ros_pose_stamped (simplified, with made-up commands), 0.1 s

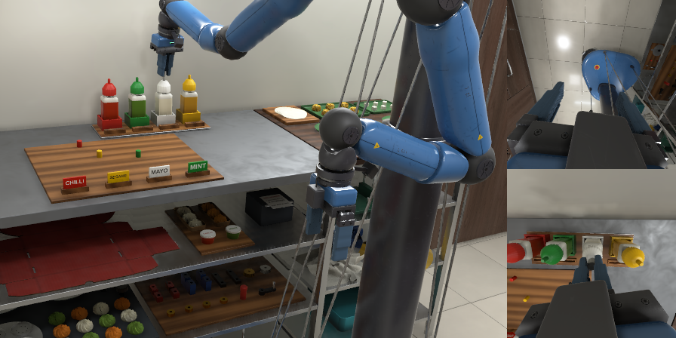R 266 -827 186, 5 -17 -98, -96 -29 0, 14. L 222 216 114, 0 0 -100, 0 -100 0, 94. Base. Camera 779 1113 673, -37 -85 -38, -92 38 7
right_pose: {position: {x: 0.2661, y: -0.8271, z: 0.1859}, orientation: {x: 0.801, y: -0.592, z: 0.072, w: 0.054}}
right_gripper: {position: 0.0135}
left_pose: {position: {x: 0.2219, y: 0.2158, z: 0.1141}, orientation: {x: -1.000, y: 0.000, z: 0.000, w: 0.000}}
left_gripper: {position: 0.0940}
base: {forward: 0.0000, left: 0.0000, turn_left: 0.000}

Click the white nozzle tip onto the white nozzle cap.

right_pose: {position: {x: 0.2657, y: -0.8263, z: 0.1805}, orientation: {x: 0.801, y: -0.592, z: 0.072, w: 0.054}}
right_gripper: {position: 0.0003}
left_pose: {position: {x: 0.2219, y: 0.2159, z: 0.1141}, orientation: {x: -1.000, y: 0.000, z: 0.000, w: 0.000}}
base: {forward: 0.0001, left: 0.0000, turn_left: 0.000}
